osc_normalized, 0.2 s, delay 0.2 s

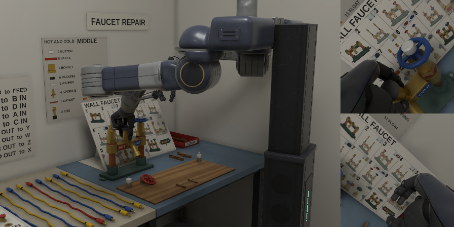R 490 -304 1092, 0 0 -100, 99 -13 0, 28, tips 15 25 124, 23 68 125, 6 68 125, -10 40 66, -21 39 59. L 542 -81 969, 0 -1 -100, -88 47 0, 22, tips 19 -28 124, 24 -64 126, 7 -65 125, -10 -43 56, -22 -41 51. Base. Camera -394 1159 1380, 50 -84 -20, -86 -51 0

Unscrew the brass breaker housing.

[0.000, -0.003, -0.001, 0.000, 0.000, 0.000, 0.42, 0.000, 0.000, 0.000, 0.000, 0.000, 0.000, 0.000, 0.000, 0.000, 0.000, 0.000, 0.000, 0.000, 0.000, 0.000, 0.000, 0.000, 0.000, -0.001, 0.002, 0.533, 0.88, -0.017, 0.018, 0.016, -0.001, -0.007, 0.004, 0.002, -0.022, 0.017, 0.000, 0.000, 0.000, 0.000, 0.000, 0.000, 0.000, 0.000, 0.000]
